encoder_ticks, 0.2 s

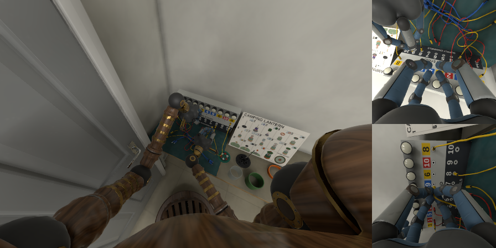R joints -3 -21 -17 109 -89 -61 -47, 559 -278 175, 75 -65 -11, 40 59 -70, 1, tips 0 -13 178, 12 0 174, 1 7 177, -7 1 175. L joints -10 24 -26 106 24 -98 -31, 622 -177 264, 22 -45 -87, -15 86 -49, 19, tips 0 19 179, 19 0 178, 0 -19 179, -19 0 179. Torso joints 511. Base. Head -10 54. Camera 106 -14 946, 57 -11 -81, -18 -98 0
2008,1813,1854,3287,1034,1358,1509,1,0,-13,178,12,0,174,1,7,177,-7,1,175,1929,2323,1749,3249,2318,931,1695,19,0,19,179,19,0,178,0,-19,179,-19,0,179,511,0,0,2048,1929,2666

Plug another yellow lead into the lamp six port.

1999,1813,1929,3255,973,1453,1583,0,0,6,166,-6,0,162,0,-18,160,12,0,161,1929,2324,1749,3248,2317,930,1696,19,0,19,178,19,0,178,1,-20,179,-19,0,178,511,0,0,2048,1929,2665
